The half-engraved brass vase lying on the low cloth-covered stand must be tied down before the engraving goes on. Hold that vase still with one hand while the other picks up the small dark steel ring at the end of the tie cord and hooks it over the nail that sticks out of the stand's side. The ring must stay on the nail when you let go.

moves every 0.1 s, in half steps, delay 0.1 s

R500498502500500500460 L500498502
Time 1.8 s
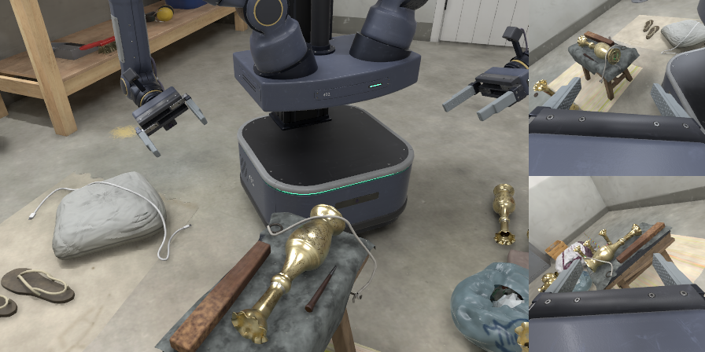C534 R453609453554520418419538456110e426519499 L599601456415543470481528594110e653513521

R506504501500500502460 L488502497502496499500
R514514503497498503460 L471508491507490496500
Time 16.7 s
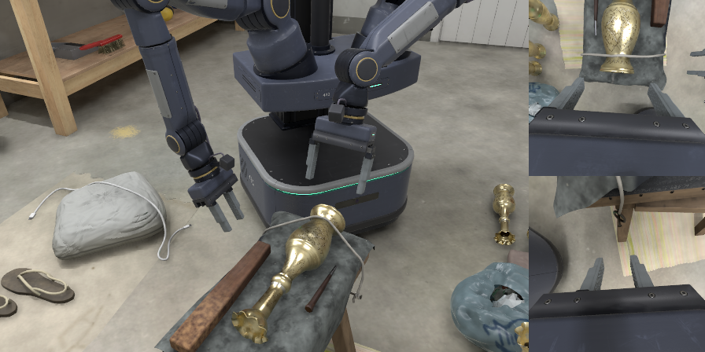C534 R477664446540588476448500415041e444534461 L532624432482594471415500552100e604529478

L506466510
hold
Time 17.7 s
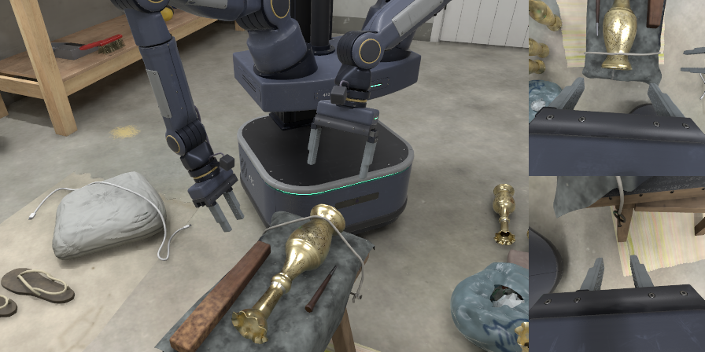C534 R477664446540588476448500415041e444534461 L532620433482594471415500552100e605527480

hold
hold
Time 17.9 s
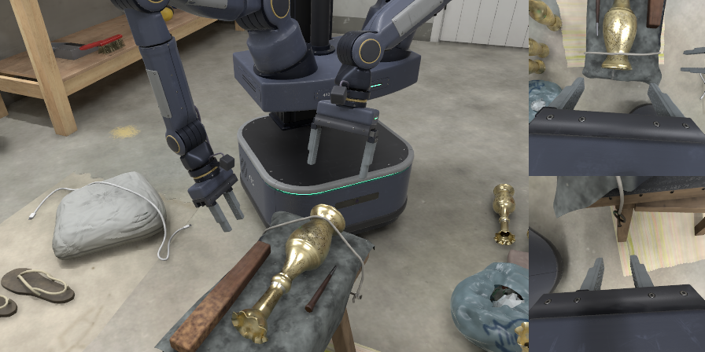C534 R477664446540588476448500415041e444534461 L532620433482594471415500552100e605527480

done
